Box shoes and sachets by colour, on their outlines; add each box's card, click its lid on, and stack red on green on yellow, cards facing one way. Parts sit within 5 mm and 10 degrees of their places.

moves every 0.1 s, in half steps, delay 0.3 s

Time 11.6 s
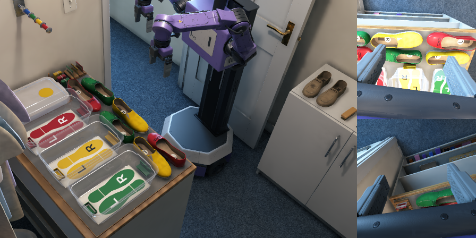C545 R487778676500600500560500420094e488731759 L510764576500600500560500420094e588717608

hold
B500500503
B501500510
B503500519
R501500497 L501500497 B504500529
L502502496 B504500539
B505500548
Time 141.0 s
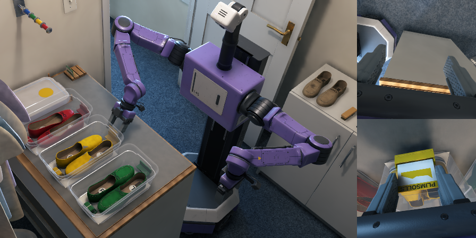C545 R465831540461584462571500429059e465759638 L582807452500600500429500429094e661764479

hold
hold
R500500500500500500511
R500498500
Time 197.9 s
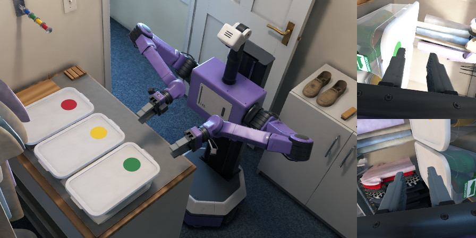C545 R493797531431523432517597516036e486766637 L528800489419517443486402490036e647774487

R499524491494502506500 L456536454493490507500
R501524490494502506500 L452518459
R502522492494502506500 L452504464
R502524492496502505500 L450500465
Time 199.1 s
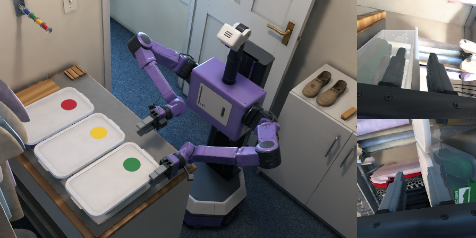C545 R493810526426508433506600506036e487768621 L510818469429500429500400500031e620782483

R499524491494502506500 L502500492502504499500
R498522489494502506500 L507500484502508499500
R487516482 L510500478500512500500
R473508472 L512498478500510500500
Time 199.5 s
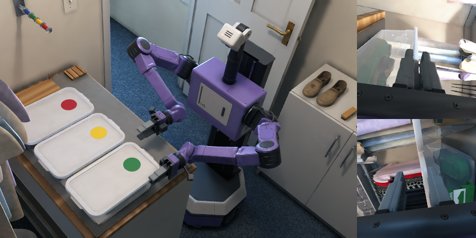C545 R494814524425504434503600503036e486771615 L510817469429500429500400500013e620782483

R454502460
R443500448 L505498492
R437500443500500500500e501506490
R439500443
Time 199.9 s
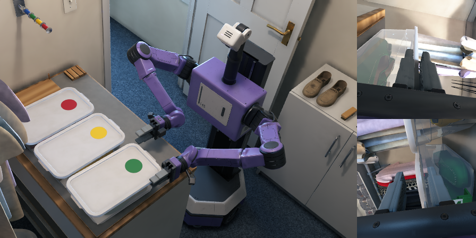C545 R492818521425500434500600500036e487773611 L511818466425500434500400500013e625781483

R447500453
R458498462
R475498478
R489498490500500500464
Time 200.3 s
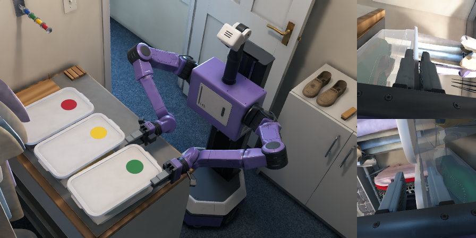C545 R481818512424500435500600500036e487773610 L511818465424500435500400500013e626781482

hold
R500500500
hold
hold
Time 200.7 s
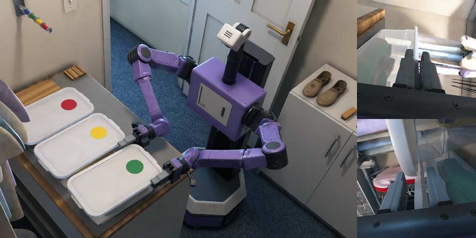C545 R475818507424500435500600500018e488774608 L511817465424500435500400500013e626781482

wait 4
R500476500498500501500 L501474502499500503500
R501452502 L501450502
R501426502498500504500 L501426502
R504416502e507470526 L502416503
R503402501496498505500e508468533 L502404503498500504500
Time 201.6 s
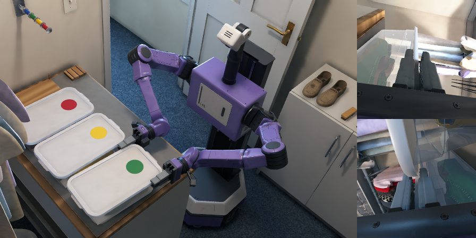C545 R475817506424500435500600500012e488773608 L511817465425500434500400500013e626781483

R499390498e511464538 L502392503498498504500
R497376499e514460543 L503380505
R493374507495496503500e513464548 L497376511498496504500
R471396529e500478566 L474398535
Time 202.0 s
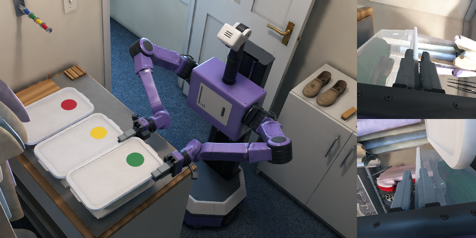C545 R475804506424500434500600500013e489767613 L511803465425500434500400500013e630774485

R444428553495496503500e485496587 L447428559
R419462575e471516602 L423462580499498503500
R407484585497498502500e468532609 L413484591498498501500e398478537
R406496591e471544609 L411496597e393488540
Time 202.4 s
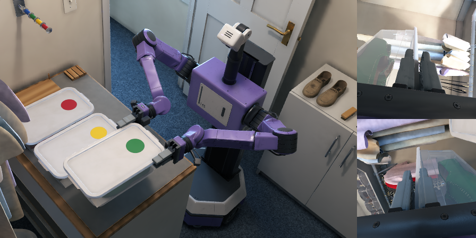C545 R473783508426499433499600500013e492761622 L511783466426499433500400500013e632766490

R407500590499500503500e479550607 L413500596498500501500e393494547
R406500588499500503500e486556603 L413498596499500503500e395498555
R406500588498500501500e491560597 L413500596499500503500e398506560
R405500589498500501500e495564592 L414500597498500504500e402512565
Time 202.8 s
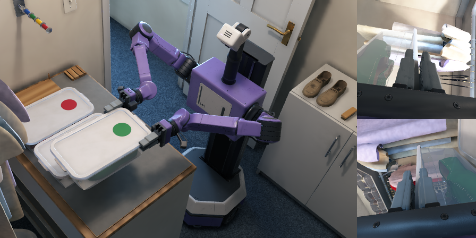C545 R458778522428498431499600498012e487765642 L496779481428500431500400501013e615761497

R411504585498500501500e500564580 L418502592497500502500e409518565
R432516565499500503500e499556559 L438516571e428522551
R456530543e499544536 L460530546
R478526518e498524515 L482526520499502503500
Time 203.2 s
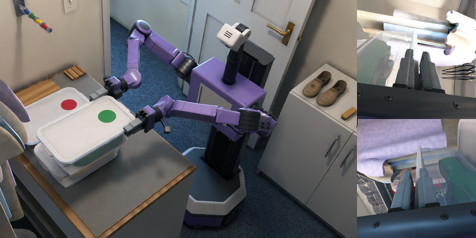C545 R442779538429498429499600498012e485776660 L480779498430500429500400500013e596761508

R493514504e498512504 L496514505
Re497504499
L504498502
hold
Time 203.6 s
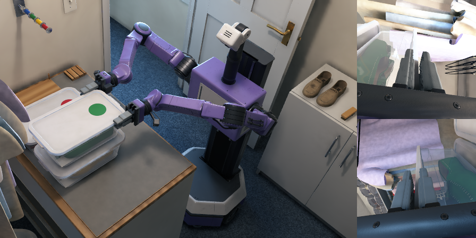C545 R432783547430498429499600499012e485785669 L471783508430499428500400501013e585765516

hold
hold
hold
hold
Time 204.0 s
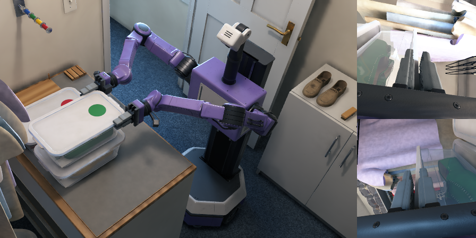C545 R432783547430498429499600499012e484785669 L471783508430499428500400501013e585765516

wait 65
R500504500 L503504501
R499510498 L503510501
R499514498 L503514501
R500514500498500501500 L501514502
R500514500 L502514503500502500500
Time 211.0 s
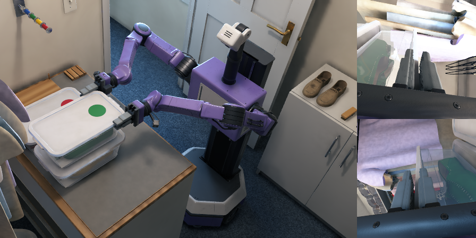C545 R432784547430498429499600499013e484785669 L471784508430499428501400501013e585765516

R500512500500500500500 L504514502
R500508500 L503510501502502499500
R501504502500502500500 L503506501
hold
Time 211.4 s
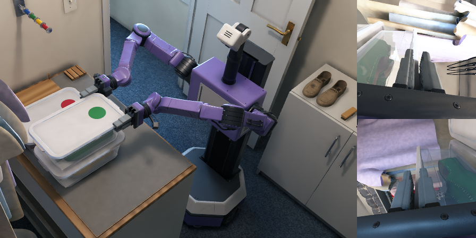C545 R432787546430499428499600499013e484786669 L471787508430499428500400501013e584766516

R498506501502502499523 L501502502500502500523
R498504501
R500502500502500499500 L500500500
hold
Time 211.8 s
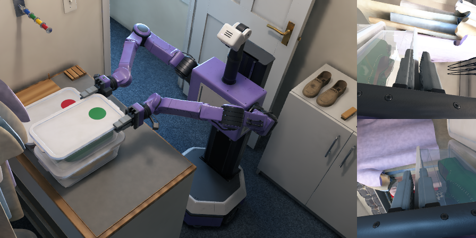C545 R432788546430499429499600499013e484786669 L471788508430500429500400500018e584766516

R502498503 L504498500
R508498521 L522498505
R516498542 L543498516502500499500e525484487
R533490565504502495500e517570558 L564490531504500495500e539474483
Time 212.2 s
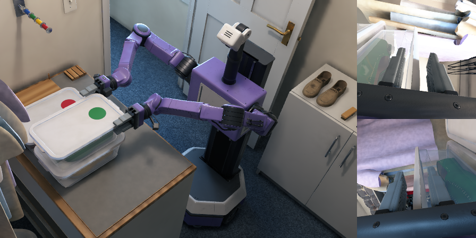C545 R432788547430500429500600500036e484786669 L471788508430500429500400500036e584766515

R547482577508502490500e522588562 L579482548509500492500e547464488
R563472579514500484500e524582554 L580472561515500486500e548458498
R572466575519500481500 L576466571519498481500e545456508
R580462568522498479500 L570462576521498477500e540460515
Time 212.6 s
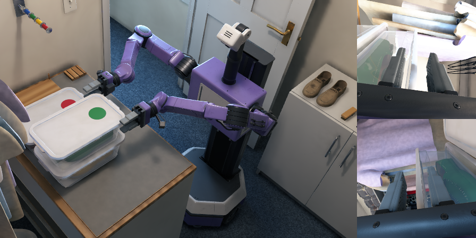C545 R435787554429502429501600501036e486792675 L479787511429502429499400499036e588763514

R579464564524498478500 L566462577521500477500e536462520
R566470554521498480500 L555468567519500481500e530470519
R551476541517500485500 L543476551516500483500
R529486524 L525486529
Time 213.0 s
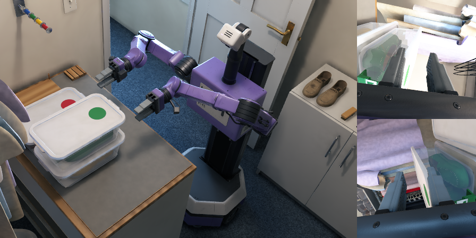C545 R448781568431517430513598512036e490804683 L492781524431518430488402488036e596756514

L510494513
hold
hold
hold
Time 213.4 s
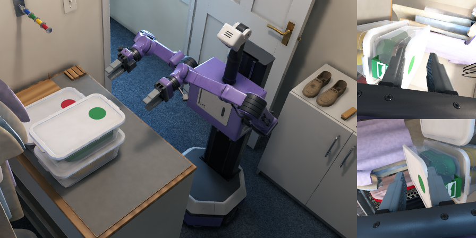C545 R456777575433529432520596521036e491805684 L499777532433529432479404480036e601751517

hold
B501500493
B502500482
B504500468
R500500504 L498500504 B506500456
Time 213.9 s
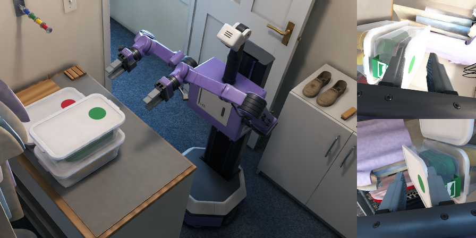C545 R456777575433529432521596521036e491805684 L499777532433529432479404479036e601751517

B508500445
R499500503 B509500437
B509499430
B510499426
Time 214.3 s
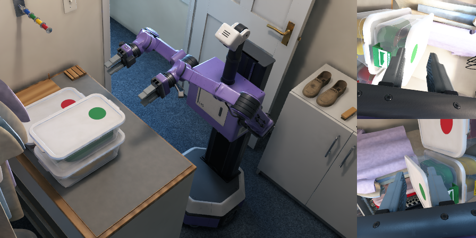C545 R453777586427529438522596519036e496805692 L492777540427529438477404481036e592751516

B510499424
R501500502 B510499425
L500500500 B510499427
B509499432
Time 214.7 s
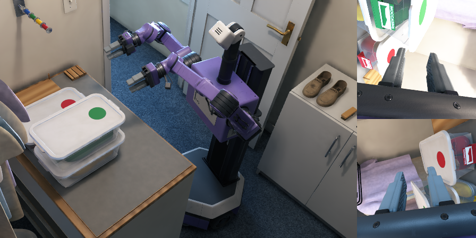C545 R449777615416529454526596514036e513805709 L478777562416529454474404486036e571751518

B508499439
B507500448
R501498497 B506500459
B504500471
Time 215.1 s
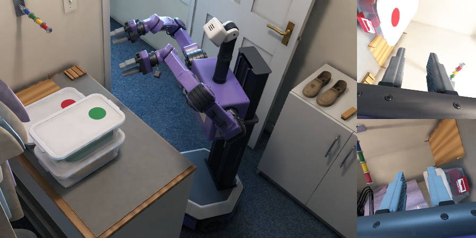C545 R452778646408529474528596508036e535805723 L468777587408529474472404492036e549751524

R498500497 L501500497 B502500484
R500500496 L501498494
hold
hold
